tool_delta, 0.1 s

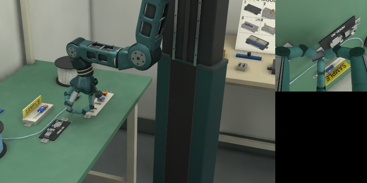R -231 778 1382, -40 89 -21, -88 -44 -16, 18, tips 0 -19 137, 13 7 135, -15 9 136. Base. Camera 1618, 1 45 90, 100 -2 0

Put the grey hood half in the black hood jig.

R527531522502494500485t500503498i498498499m504496498 B500500500
